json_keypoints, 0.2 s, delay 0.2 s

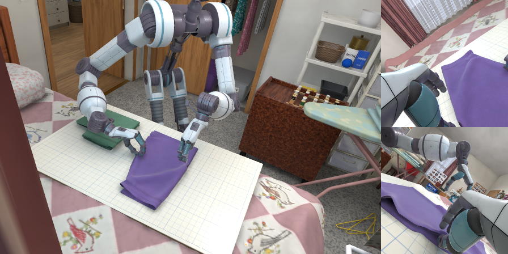R 452 -410 44, 46 34 -82, 55 62 57, 13, tips 21 42 153, 30 75 154, 6 75 154. L 628 -245 140, -1 1 -100, -60 80 1, 75, tips 21 -10 153, 30 -106 154, 5 -106 154. Base. Camera 1452 -826 978, -67 47 -57, 48 86 14
{"right": {"points": [396.5, -450.8, 142.4, 443.0, -420.4, 34.7, 461.2, -400.0, 53.5], "thumb": [21.4, 41.5, 153.0], "index": [29.9, 75.1, 154.4], "middle": [6.0, 75.0, 154.4]}, "left": {"points": [628.6, -246.3, 259.6, 599.3, -207.4, 140.1, 656.3, -283.2, 139.1], "thumb": [20.8, -10.3, 152.9], "index": [30.2, -105.5, 154.5], "middle": [5.4, -105.7, 154.2]}, "base": [0.0, 0.0, 0.000]}

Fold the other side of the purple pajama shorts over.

{"right": {"points": [398.1, -449.9, 142.8, 441.5, -422.9, 31.9, 465.9, -395.6, 57.0], "thumb": [21.2, 34.4, 152.8], "index": [29.9, 79.1, 154.4], "middle": [6.0, 78.9, 154.3]}, "left": {"points": [628.3, -246.8, 259.7, 599.0, -207.4, 140.3, 656.1, -283.6, 139.2], "thumb": [20.9, -10.1, 152.9], "index": [30.1, -105.3, 154.5], "middle": [5.4, -105.8, 154.3]}, "base": [0.1, 0.0, 0.000]}
